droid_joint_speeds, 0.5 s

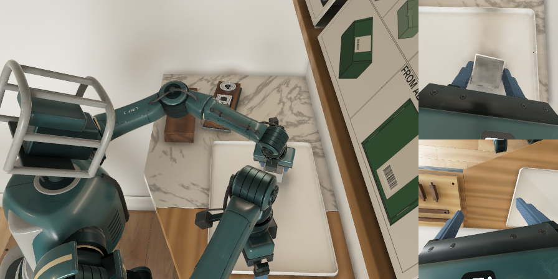R joints 144 57 -108 99 -56 113 -136, 370 -300 247, 0 0 -100, 0 100 0, 110. L joints 106 7 -109 59 84 -92 -74, 619 124 51, 27 41 -87, 84 -54 0, 60. Torso joints 266. Base. Camera 162 -763 986, 21 73 -65, 96 -27 0

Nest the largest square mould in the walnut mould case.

[0.00, 0.00, 0.00, 0.00, 0.00, 0.00, 0.00, 0.00, 0.25, 0.31, 0.01, 0.19, 0.08, -0.11, -0.17, 0.53, 0.000, 0.000, 0.000, 0.000]
